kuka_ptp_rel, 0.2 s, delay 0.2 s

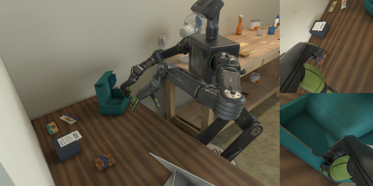R joints 53 44 -66 105 30 -80 71, 528 -213 57, -1 0 -100, 97 -25 -1, 0, tips 15 39 124, 21 53 125, 4 52 125, -13 50 122, -27 49 109. L joints 86 67 -75 128 68 -76 52, 440 227 238, -1 0 -100, -98 18 1, 96, tips 16 13 123, 21 -106 124, 4 -107 125, -12 -107 122, -28 -105 102. Torso joints 409. Base. Camera 520 1039 778, -6 -87 -49, -99 12 -10

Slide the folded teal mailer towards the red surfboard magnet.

R: PTP_REL {A1 -0.28, A2 0.71, A3 0.59, A4 -0.30, A5 0.21, A6 0.03, A7 0.57}
